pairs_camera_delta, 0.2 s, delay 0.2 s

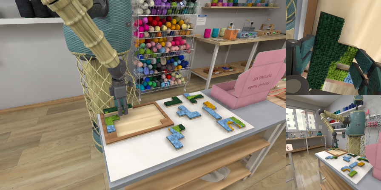R -119 72 779, 1 86 51, 37 47 -80, 78. Camera 537, -1 -86 -51

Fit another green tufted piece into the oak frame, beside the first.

position x=-6 y=+4 z=+22 rotation rx=+0.4 ry=+0.0 rz=+0.0 grip=-12
